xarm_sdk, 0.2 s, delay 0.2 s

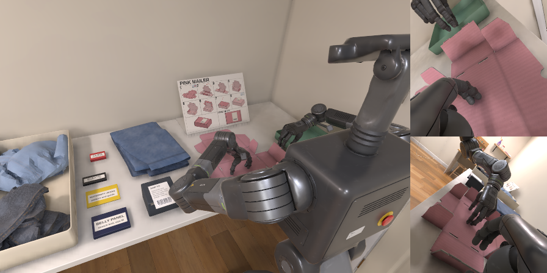R 450 -277 89, 2 35 -94, 2 94 35, 39, tips 15 19 125, 24 73 125, 6 73 125, -10 40 66, -21 39 60. L 453 -31 17, 0 1 -100, -18 98 1, 78, tips 15 0 124, 23 -93 125, 6 -92 124, -10 -40 66, -22 -39 60. Base. Camera -253 503 791, 74 -36 -57, -41 -91 5
right.set_servo_cartesian([450.1, -277.4, 88.5, 159.7, 0.6, 178.3])
right.set_gripper_position(347)
right.move_thumb(14.6, 18.7, 124.6)
right.move_index(23.8, 72.9, 125.4)
right.move_middle(6.2, 73.0, 125.2)
right.move_ring(-10.4, 39.7, 66.2)
right.move_little(-21.5, 39.0, 59.8)
left.set_servo_cartesian([453.2, -30.8, 17.1, 179.3, 0.2, -169.9])
left.set_gripper_position(691)
left.move_thumb(14.8, 0.4, 124.4)
left.move_index(23.4, -93.3, 125.4)
left.move_middle(6.5, -91.9, 124.3)
left.move_ring(-9.7, -40.4, 66.4)
left.move_little(-21.6, -38.9, 60.0)
base.move(0.0, 0.0, 0.0)

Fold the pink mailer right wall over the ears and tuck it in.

right.set_servo_cartesian([452.1, -270.1, 56.7, 157.6, 0.2, 178.2])
right.set_gripper_position(315)
right.move_thumb(15.1, 21.1, 124.1)
right.move_index(23.8, 72.4, 124.9)
right.move_middle(6.2, 72.3, 124.8)
right.move_ring(-10.3, 40.3, 66.7)
right.move_little(-21.0, 39.7, 59.9)
left.set_servo_cartesian([451.4, -28.6, 4.4, 177.7, -0.2, -169.8])
left.set_gripper_position(724)
left.move_thumb(15.0, 0.3, 124.4)
left.move_index(23.4, -95.2, 125.4)
left.move_middle(6.5, -97.1, 126.3)
left.move_ring(-9.7, -40.4, 66.5)
left.move_little(-21.0, -39.2, 59.8)
base.move(0.1, 0.0, 0.0)
